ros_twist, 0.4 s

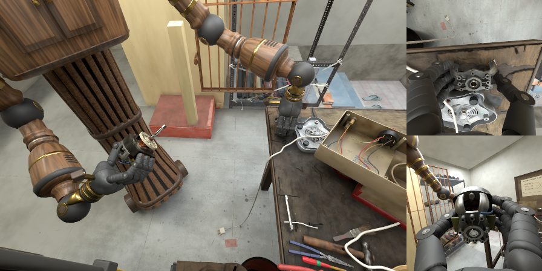R 393 -2 966, 10 92 39, 99 -7 -8, 58, tips 0 -39 144, 23 37 146, 0 37 147, -23 37 147. L 501 525 761, 0 0 -100, -59 80 0, 75, tips 0 47 145, 23 -46 147, 0 -46 147, -23 -41 147. Camera 746 -14 1370, -53 33 -78, 61 79 -8

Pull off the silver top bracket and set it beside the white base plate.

right_twist: {linear: {x: 0.000, y: 0.000, z: 0.000}, angular: {x: 0.00, y: 0.00, z: 0.00}}
right_gripper: {position: 0.043}
right_thumb: {thumb_x: 0.000, thumb_y: 0.000, thumb_z: 0.000}
right_index: {index_x: 0.000, index_y: 0.000, index_z: 0.000}
right_middle: {middle_x: 0.000, middle_y: 0.000, middle_z: 0.000}
right_ring: {ring_x: 0.000, ring_y: 0.000, ring_z: 0.000}
left_twist: {linear: {x: -0.001, y: 0.000, z: -0.005}, angular: {x: 0.00, y: 0.00, z: 0.00}}
left_gripper: {position: 0.076}
left_thumb: {thumb_x: 0.000, thumb_y: 0.110, thumb_z: 0.027}
left_index: {index_x: 0.000, index_y: -0.071, index_z: 0.010}
left_middle: {middle_x: 0.000, middle_y: -0.079, middle_z: 0.013}
left_ring: {ring_x: 0.000, ring_y: -0.064, ring_z: 0.010}
